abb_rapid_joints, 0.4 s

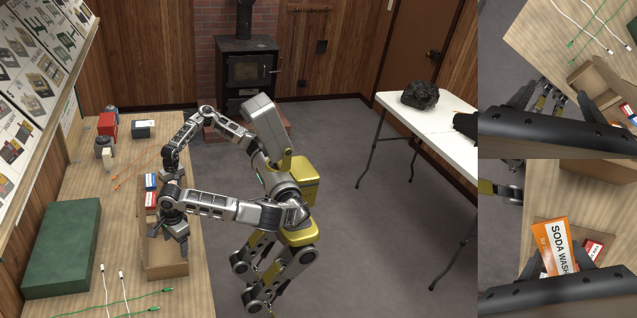R joints 116 45 -118 100 -74 79 -64, 455 -220 121, 0 -1 -100, 92 38 -1, 55. L joints 137 36 -128 65 -53 100 -131, 497 295 318, -2 -2 -100, 48 -88 1, 81. Torso joints 359. Base. Camera 541 1101 1214, -24 -78 -57, -96 27 3
T_ROB_R: MoveAbsJ [115.8,44.9,-117.8,99.9,-73.5,79.0,-63.5], vmax, fine, tool0;
T_ROB_R: g_MoveTo 54.5;
T_ROB_L: MoveAbsJ [136.6,35.7,-127.8,65.4,-52.8,100.2,-131.0], vmax, fine, tool0;
T_ROB_L: g_MoveTo 81.0;
Set_torso [359.0];
Set_base [0.0,0.0,0.0];

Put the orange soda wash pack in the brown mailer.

T_ROB_R: MoveAbsJ [111.9,31.2,-113.6,93.0,-71.5,78.0,-73.9], vmax, fine, tool0;
T_ROB_R: g_MoveTo 44.5;
T_ROB_L: MoveAbsJ [135.3,35.8,-129.6,63.8,-51.8,98.6,-118.4], vmax, fine, tool0;
T_ROB_L: g_MoveTo 70.1;
Set_torso [360.2];
